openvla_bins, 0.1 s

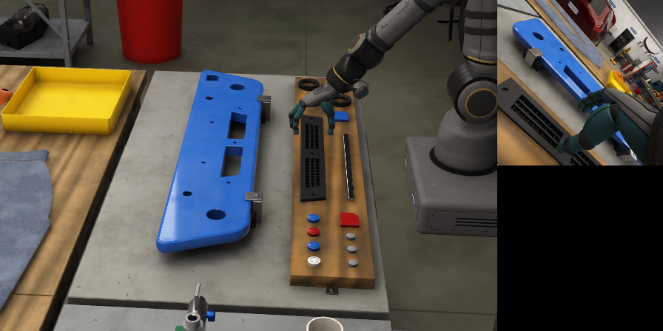R 146 -81 1876, -1 87 49, -100 -4 4, 64, tips 13 1 105, 18 77 105, 3 78 105. Base. Camera 969, 2 -86 -50

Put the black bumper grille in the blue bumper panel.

129 133 138 128 128 128 204 128 128 128 128 128 128 128 128 128 128 128 128
